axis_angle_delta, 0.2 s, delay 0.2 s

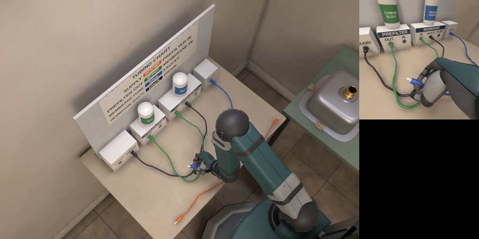R 447 75 833, 21 53 -82, 77 -61 -20, 3, tips 19 32 108, 18 55 109, 7 45 63. Camera 147 403 2287, 32 -26 -91, -62 -79 1

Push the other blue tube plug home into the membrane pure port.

position: 6.1 -8.5 0.3; rotation: 0.21 0.28 -0.94 17.1; gripper: 0.0; thumb: 0.1 1.5 -0.9; index: 0.4 -1.8 -1.2; middle: 0.0 0.0 0.0
